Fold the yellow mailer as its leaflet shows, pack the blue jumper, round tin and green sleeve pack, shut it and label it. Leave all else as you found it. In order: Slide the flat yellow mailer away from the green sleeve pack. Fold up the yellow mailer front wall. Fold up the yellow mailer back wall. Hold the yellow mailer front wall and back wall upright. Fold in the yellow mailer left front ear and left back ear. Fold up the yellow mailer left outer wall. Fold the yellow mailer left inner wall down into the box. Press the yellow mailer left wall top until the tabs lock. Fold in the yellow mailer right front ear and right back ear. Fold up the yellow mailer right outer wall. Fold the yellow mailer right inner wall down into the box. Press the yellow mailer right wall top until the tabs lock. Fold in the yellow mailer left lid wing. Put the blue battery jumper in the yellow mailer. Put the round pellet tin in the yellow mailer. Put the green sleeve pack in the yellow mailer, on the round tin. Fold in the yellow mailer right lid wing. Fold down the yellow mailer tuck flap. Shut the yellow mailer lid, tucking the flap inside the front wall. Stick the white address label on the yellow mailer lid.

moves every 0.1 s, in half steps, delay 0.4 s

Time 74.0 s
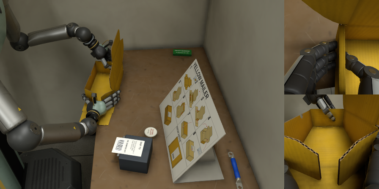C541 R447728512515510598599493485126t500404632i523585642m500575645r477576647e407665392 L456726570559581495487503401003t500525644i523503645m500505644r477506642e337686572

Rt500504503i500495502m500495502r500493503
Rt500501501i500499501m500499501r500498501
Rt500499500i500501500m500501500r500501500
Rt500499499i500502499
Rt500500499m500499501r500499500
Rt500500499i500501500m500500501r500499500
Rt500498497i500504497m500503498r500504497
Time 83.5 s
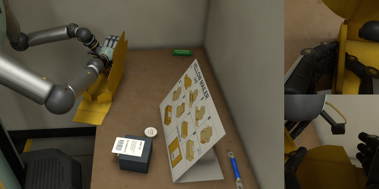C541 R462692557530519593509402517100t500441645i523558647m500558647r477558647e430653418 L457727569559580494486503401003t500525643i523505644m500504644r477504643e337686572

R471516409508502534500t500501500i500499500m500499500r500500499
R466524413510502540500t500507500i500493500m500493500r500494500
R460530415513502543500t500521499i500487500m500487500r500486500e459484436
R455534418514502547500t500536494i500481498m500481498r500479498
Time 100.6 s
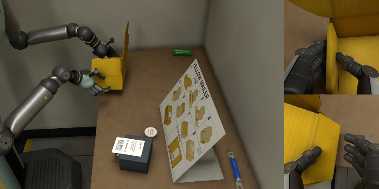C541 R451709510563561549519548415045t500470643i523532647m500533647r477532647e377683401 L459726577562579501493506400002t500515639i523491650m500495648r477499646e337685574

R493522498482500499500t500473500 L494522482
R492520496485500497500t500476499
R491518492487500493500t500479499
R491514484490502490500t500483499
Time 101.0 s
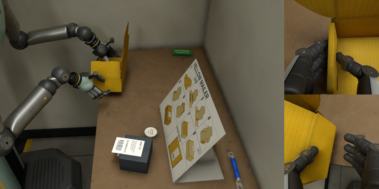C541 R450712507563565544520541411052t500463645i523532647m500533647r477532647e378682400 L459726576562579500493506400002t500515639i523492649m500495648r477498646e337685574

R489512478494504489500t500487499
R487510473497504487500t500493500 L492520486
R485508467499504486500t500499500e491496484
R484504462501506484500t500504500e486494478
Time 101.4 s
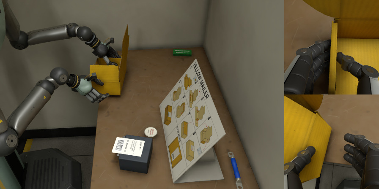C541 R448716504564567537521530407059t500456646i523532647m500533647r477532647e382681400 L459726576561579500492506401003t500516640i523494649m500496648r477497646e337685574

R482502461502504486500t500508500
R482502461503504488500t500510500
R482500461503504488500t500512500
R484494462506504488500t500511499
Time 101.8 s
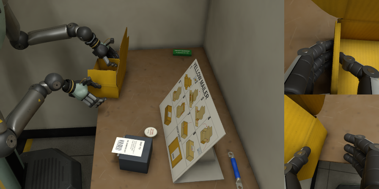C541 R446718498571562534521526406067t500448646i523532647m500533647r477532647e381680397 L459726575561579499491506401003t500518640i523497648m500497647r477497646e337686574

R487494473506502491500
R493498485
hold
R500500500
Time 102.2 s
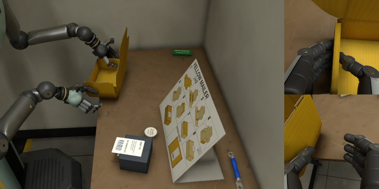C541 R443718490578554532521526406057t500458646i523532647m500533647r477532647e376678391 L459726575561579499491506401003t500518640i523497648m500497647r477497646e337685574

Rt500501500
Lt500490497i500511495m500511495r500510496
Lt500499500i500501500m500501500r500501500
Lt500501500i500499500m500499500r500499500
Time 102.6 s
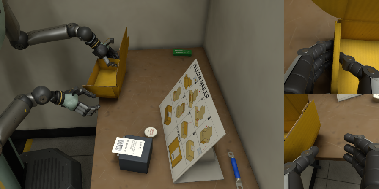C541 R441717486580550533521528406050t500465645i523532647m500533647r477532647e374676387 L459726575561579499491506401003t500518640i523497648m500497647r477497646e337685574

hold
Lt500500499i500499499m500499499r500500499
Lt500501500r500499500
Lt500505500i500495499m500495499r500495499
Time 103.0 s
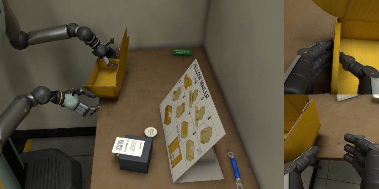C541 R441717486580550533521528406050t500465645i523532647m500533647r477532647e374676388 L458727575561579499490506401005t500519641i523496649m500496648r477496647e337685574

Lt500514503i500489499m500488499r500487499
Lt500520504i500484499m500483500r500482500
Lt500519503i500481499m500480500r500479500
Lt500516502i500481500m500481500r500482501
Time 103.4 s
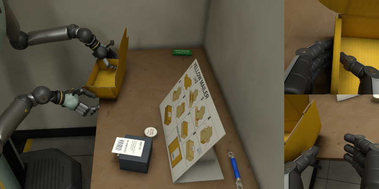C541 R441717486580550533521528406050t500465645i523532647m500533647r477532647e374676388 L458729574560580498490505401008t500520640i523494648m500494647r477495647e337686573

Lt500514501i500483500m500484500r500485500
Lr500490500
Lt500505500m500494500
Lt500501500
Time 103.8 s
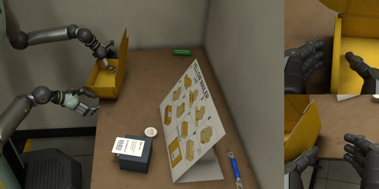C541 R441717486580550533521528406050t500465645i523532647m500533647r477532647e374676388 L458729574560580498490505401045t500539644i523476647m500476647r477475646e337685573

Lt500499500
Lt500498500
Lt500497500
L499484498t500497500
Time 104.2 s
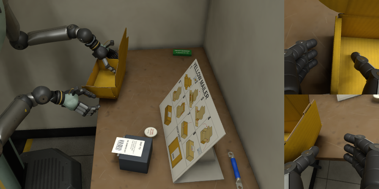C541 R441717486580550533521528406050t500465645i523532647m500533647r477532647e374676388 L458729574560580498490505401068t500549645i523463647m500463647r477463647e337685573

L499460498t500497500
L498446497t500497500
L496442495t500497500
L497446490503500500500t500496500
L498454481504500502500t500496500
L498466464505500504500t500496500
